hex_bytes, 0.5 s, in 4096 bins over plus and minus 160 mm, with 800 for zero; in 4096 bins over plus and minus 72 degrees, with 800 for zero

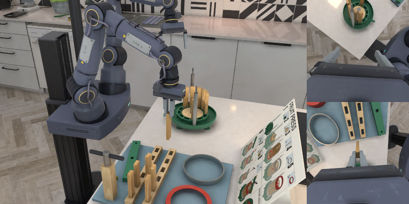R 52 605 994, 0 100 -1, -90 1 43, 10. L 99 514 1475, 10 92 -39, -97 -1 -26, 110. Base. Camera 789, -1 49 87, 100 1 0

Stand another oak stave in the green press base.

24E9557747FB7FE863FF0800800800800800800000800800800
